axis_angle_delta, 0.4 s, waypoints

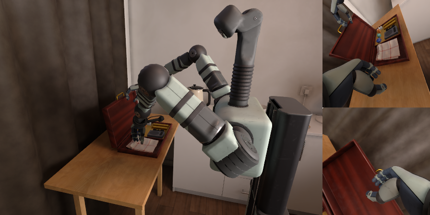R 618 -366 261, 32 6 -95, 91 25 32, 26, tips 12 20 104, 18 59 105, 3 59 106, -11 59 102. L 457 -85 156, -7 7 -100, -64 76 9, 26, tips 12 -20 104, 18 -59 106, 3 -59 105, -11 -59 102. Base. Camera 147 720 637, 24 -91 -34, -97 -25 1

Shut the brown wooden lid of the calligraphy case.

right position: 6.1 -1.8 6.4; rotation: 0.16 -0.47 -0.87 16.5; thumb: 0.0 0.0 0.0; index: 0.0 0.0 0.0; middle: 0.0 0.0 0.0; ring: 0.0 0.0 0.0
left position: 0.0 0.0 0.0; gripper: 2.6; thumb: 0.0 0.0 0.1; index: 0.0 0.0 0.0; middle: 0.0 0.0 0.0; ring: 0.0 0.0 0.0
base: 0.0 0.0 0.0
